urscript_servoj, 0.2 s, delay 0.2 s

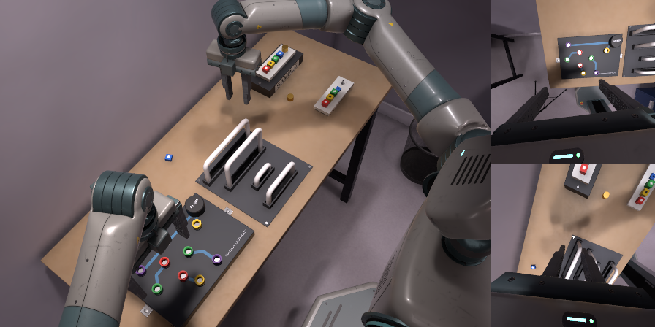R joints 97 40 -83 88 -85 102 -50, 658 -264 163, -1 0 -100, -99 -15 1, 41. L joints 114 47 -87 112 -66 103 -112, 511 238 265, 0 0 -100, 0 -100 0, 128. Torso joints 642. Base. Camera 179 386 1065, 32 -44 -84, -85 -52 -6
servoj([1.6935, 0.7023, -1.4475, 1.5441, -1.4780, 1.7767, -0.8690]) # right
rq_move(174) # right
servoj([1.9971, 0.8159, -1.5173, 1.9551, -1.1585, 1.7904, -1.9476]) # left
rq_move(0) # left
set_torso([0.642])
set_base([0.000, 0.000, 0.0000])

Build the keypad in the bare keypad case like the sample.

servoj([1.6881, 0.4181, -1.4595, 1.2150, -1.5251, 1.7530, -1.0100]) # right
servoj([1.9971, 0.8167, -1.5169, 1.9557, -1.1577, 1.7899, -1.9476]) # left
set_base([0.000, 0.000, 0.0002])
